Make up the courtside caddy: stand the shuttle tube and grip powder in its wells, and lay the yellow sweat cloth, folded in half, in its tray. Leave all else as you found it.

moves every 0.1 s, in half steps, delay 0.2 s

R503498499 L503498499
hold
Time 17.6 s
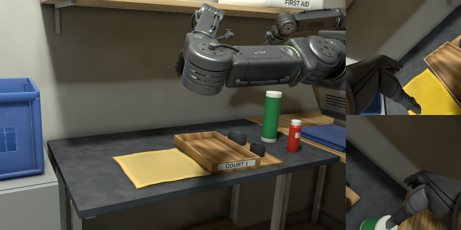C515 R596538605500600500455500589080t513490603i518589604m503590605r489590602l476588586e683487577 L518540517500600500545500411080t513510603i518411604m503410605r489410602l476412586e519522426

L504498500
hold
L506498501500502500500
L507498504
Re497502501 L510498507500504500500e495500509
L511498508e495500513
L510498510502504501500e495500513
Re497500501 L512498511502504501500e493500512
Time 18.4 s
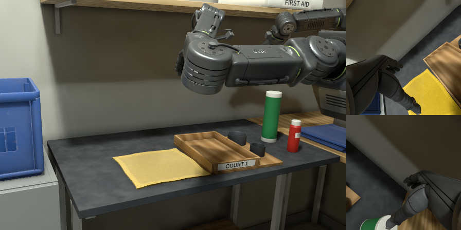C515 R596538605500600500455500589080t513490603i518589604m503590605r489590602l476588586e683487577 L518540518501600500544499410080t513510603i518411604m503410605r489410602l476412586e518522427

L512496511499506502500e495498513
L513496509499506502500e494496515
Re497502501 L513494509499506502500e494492515
Re497502501 L512494511499506502500e494490515
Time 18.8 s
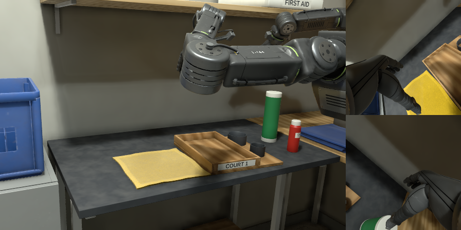C515 R596538605500600500455500589080t513490603i518589604m503590605r489590602l476588586e683487577 L520540519500600500542500409080t513510603i518411604m503410605r489410602l476412586e518522428

Re497500501 L512494511498506504500e495488513
L511492508e493488512
L508492507499504506500e494484511
Re497502501 L507492504499502506500e496482507
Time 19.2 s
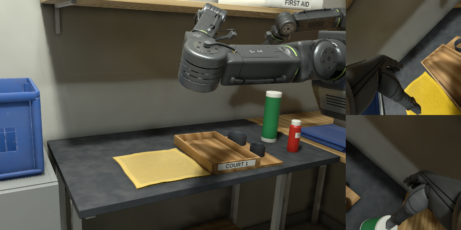C515 R596538605500600500455500589080t513490603i518589604m503590605r489590602l476588586e683487577 L521539521499600499539499408080t513510603i518411604m503410605r489410602l476412586e517521431

L504492502499502506500e499480502
Re500502500 L501492498497500505500e500480500
L498492495497500505500e501480498
L496492491497498505500e503482495
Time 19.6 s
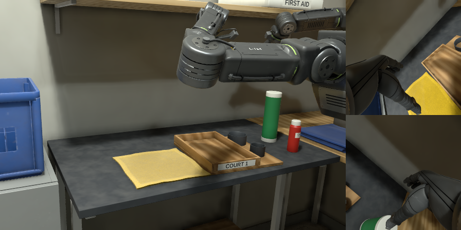C515 R596538605500600500455500589080t513490603i518589604m503590605r489590602l476588586e683487577 L522538522496600498538500407080t513510603i518411604m503410605r489410602l476412586e516519432

L493494487497496505500e504488493
L491494486e503490495
L490496485498496504500e505484487
L491496484499494502500e507484483
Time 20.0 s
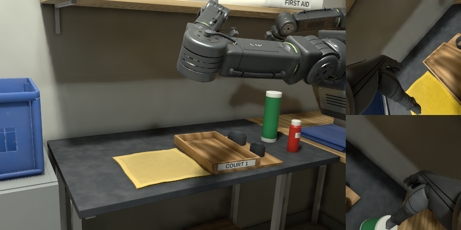C515 R596538605500600500455500589080t513490603i518589604m503590605r489590602l476588586e683487577 L521537522494600497538499408080t513510603i518411604m503410605r489410602l476412586e516516431

L489498483e507486483
L491500484500494500500e506498485
L491500484501494498500e505502487
Re496502503 L492502485501494498500e500530496
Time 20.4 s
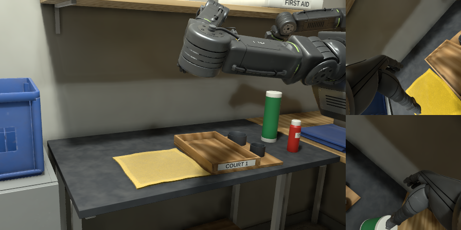C515 R596538605500600500455500589080t513490603i518589604m503590605r489590602l476588586e683487577 L519537520493600496541499409080t513510603i518411604m503410605r489410602l476412586e518513429

L494502485502494496500e498530495
Re498502504 L495504488e498534499
L498506492502496496500e496528498
Re501502503 L500506496503498495500e500524500
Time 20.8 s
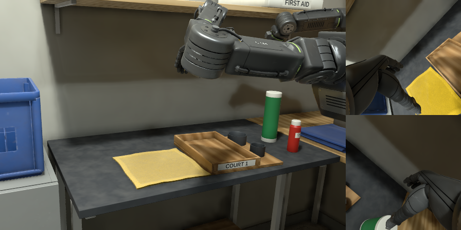C515 R596538605500600500455500589080t513490603i518589604m503590605r489590602l476588586e683487577 L517537517494600496544499410080t513510603i518411604m503410605r489410602l476412586e519514426

L502506496503498495500e501518498
Re499502502 L504504497503498495500e500518500
L505504498e502514501
L504504500502500496500e500514500
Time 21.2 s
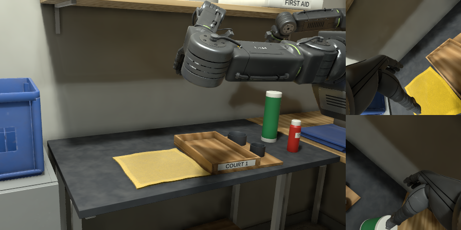C515 R596538605500600500455500589080t513490603i518589604m503590605r489590602l476588586e683487577 L516538517497600497545499411080t513510603i518411604m503410605r489410602l476412586e519519426

Re498496499 L506504501502500496500e499514502
L506504501502500496500e499512502
L506502501504500497500e500508504
L506502501e500506500
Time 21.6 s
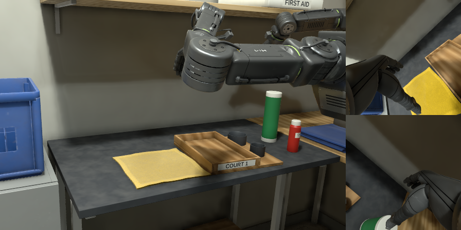C515 R596538605500600500455500589080t513490603i518589604m503590605r489590602l476588586e683487577 L517539517499600498546499411080t513510603i518411604m503410605r489410602l476412586e519521426

Le500506500
L504500500501500498500
hold
hold
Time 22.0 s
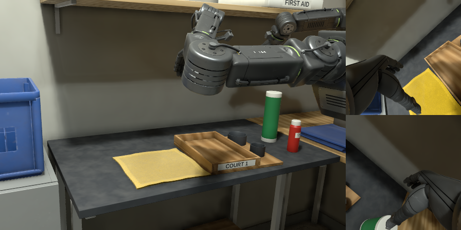C515 R596538605500600500455500589080t513490603i518589604m503590605r489590602l476588586e683487577 L517540517500600500545500411080t513510603i518411604m503410605r489410602l476412586e519522426

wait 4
L505496498
hold
hold
hold
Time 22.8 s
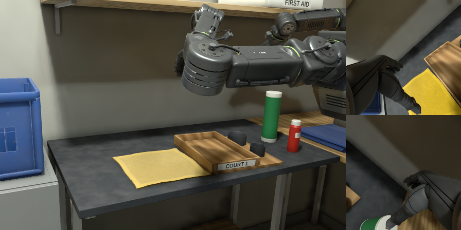C515 R596538605500600500455500589080t513490603i518589604m503590605r489590602l476588586e683487577 L517540517501600500546500411080t513510603i518411604m503410605r489410602l476412586e519523426

R505502498
R514514496500496500500
R525528495500492500500
R542550493500486500500
R557566492499482502500
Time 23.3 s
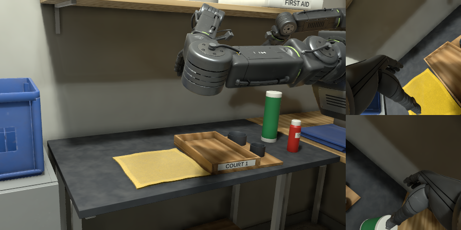C515 R596539605500600500455500589080t513490603i518589604m503590605r489590602l476588586e683487577 L517540517501600500546500411080t513510603i518411604m503410605r489410602l476412586e519522426

R565578490499480502500e567538507
R565578490499480502500
R556568489500482500500
R543554492500486500500
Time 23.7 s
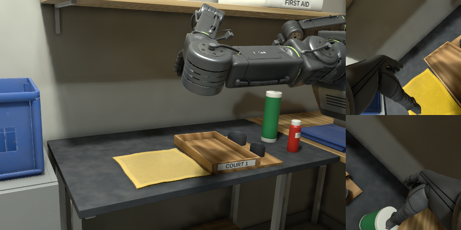C515 R603547604500600500448500585080t513490603i518589604m503590605r489590602l476588586e691492579 L518540517501600500545500411080t513510603i518411604m503410605r489410602l476412586e519522426

R528534495
hold
hold
hold
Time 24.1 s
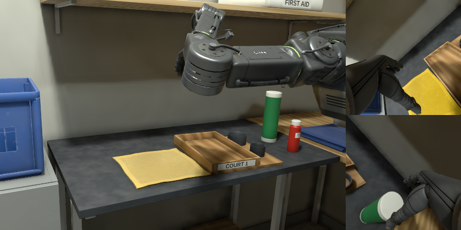C515 R611557603500600500441500580080t513490603i518589604m503590605r489590602l476588586e699497579 L518540517501600500546500411080t513510603i518411604m503410605r489410602l476412586e519523426

hold
hold
hold
R504498497
R505496498
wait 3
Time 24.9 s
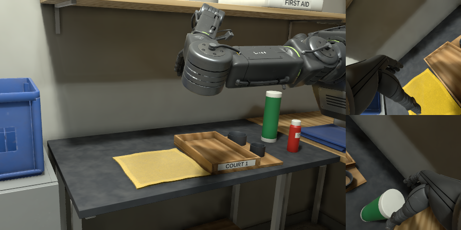C515 R611558602500600500440500580080t513490603i518589604m503590605r489590602l476588586e700497579 L518540517500600500546500411080t513510603i518411604m503410605r489410602l476412586e519523426

hold
R501514498
R499528497
R499544497
R499552497
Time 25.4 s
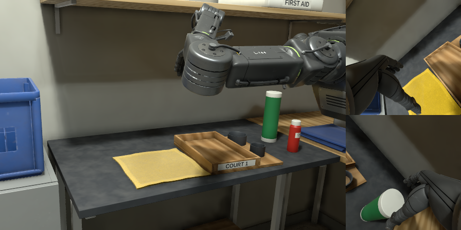C515 R611558602500600500440500580080t513490603i518589604m503590605r489590602l476588586e700498579 L518540517500600500546500411080t513510603i518411604m503410605r489410602l476412586e519523426

R501552498
R503544499
R503530499e491508504
Re496504503
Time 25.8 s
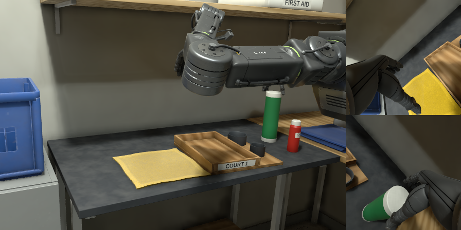C515 R611566602500600500440500580080t513490603i518589604m503590605r489590602l476588586e698502580 L518540517500600500546500411080t513510603i518411604m503410605r489410602l476412586e519523426

hold
hold
hold
Rt500502501i500498501m500497500r500497500l500498501
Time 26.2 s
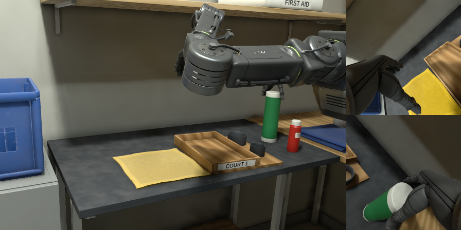C515 R611569602500600500440500580080t513490603i518589604m503590605r489590602l476588586e698502581 L518540517500600500546500411080t513510603i518411604m503410605r489410602l476412586e519522426

R503500499t500505501i500495501m500495500r500495500l500497502
Rt500504501m500495500r500495500
Rt500505500i500495500m500495500r500495500
R501500498t500506500i500495500m500495500r500495500l500497502
Ri500495500m500495500r500495500l500496502
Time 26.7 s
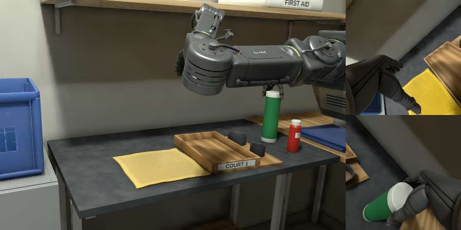C515 R611569602500600500440500580078t513494604i518584605m503585605r490585602l476585587e698502581 L518540517500600500546500411080t513510603i518411604m503410605r489410602l476412586e519522426

Rt500506500i500495500m500495500r500495500
Rt500506500i500495500m500495500r500495500l500497501
Rt500506500i500495500m500495500r500495500l501497501
Rt500506500i500495500m500495500r500495500
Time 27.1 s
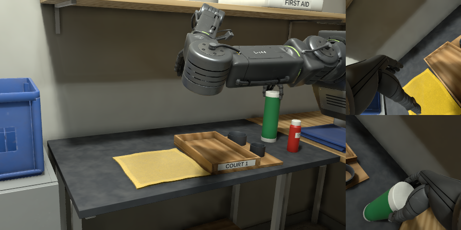C515 R611569602500600500440500580065t513501604i518578605m503579605r490579602l476581589e698502581 L518540517500600500546500411080t513510603i518411604m503410605r489410602l476412586e519522426

Rt500502500i500499500m500499500r500495500l500495502
R503496499t500509500i500496500m500499500r500496500l500493502
R504478497t500517500i500493501m500497500
R501456498t501521499i500490500m500495500
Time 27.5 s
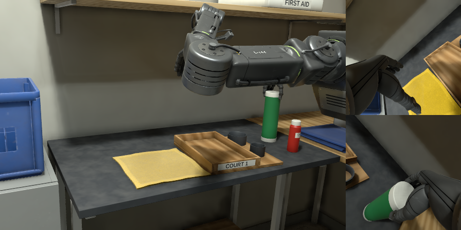C515 R611569602500600500440500580061t513502604i518575605m503576605r490572602l477577591e698502581 L518540517500600500546500411080t513510603i518411604m503410605r489410602l476412586e519522426

R494424494r500497500
R482404488i499488500m500493500e491450488 L504498497
R455402474e462446491
R429414459e433446493
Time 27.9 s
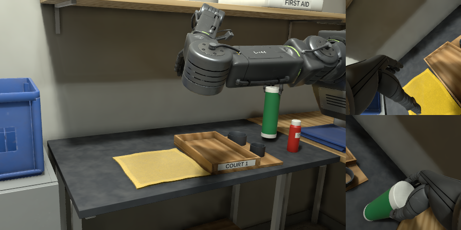C515 R610562602500600500440500580058t513505605i518575605m503576605r489572602l477572592e698500580 L518540517500600500546500411080t513510603i518411604m503410605r489410602l476412586e519522426

R404442446t500519498i500489500m500494499e403460498
R389468440e387470498
R383488435e378482495
R381498434e373490491
